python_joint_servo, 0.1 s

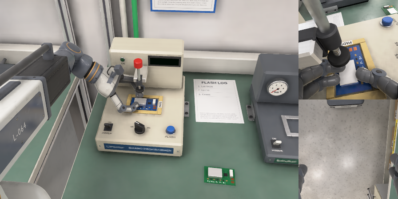R joints -18 114 240 0 -114 -72, 622 17 422, 0 0 -100, 0 100 0, 126, tips 0 -75 146, 12 74 147, -12 74 147. L joints 93 72 143 53 -82 -32, 218 702 72, 80 -1 -61, -17 -96 -20, 17, tips 0 19 130, 12 -12 129, -12 -19 131. Torso joints 684. Camera 331 47 696, -9 73 -68, 99 11 -3
right.servo_j([-0.316, 1.997, 0.240, -0.002, -1.996, -1.256])
right.gripper.move(0.126)
right.move_thumb(0.000, -0.075, 0.146)
right.move_index(0.012, 0.074, 0.147)
right.move_middle(-0.012, 0.074, 0.147)
left.servo_j([1.621, 1.258, 0.143, 0.930, -1.435, -0.551])
left.gripper.move(0.017)
left.move_thumb(0.000, 0.019, 0.130)
left.move_index(0.012, -0.012, 0.129)
left.move_middle(-0.012, -0.019, 0.131)
torso.move(0.684)

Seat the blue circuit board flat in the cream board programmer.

left.servo_j([1.621, 1.257, 0.143, 0.930, -1.434, -0.555])
left.gripper.move(0.023)
left.move_thumb(0.000, 0.023, 0.130)
left.move_index(0.012, -0.016, 0.129)
left.move_middle(-0.012, -0.022, 0.131)
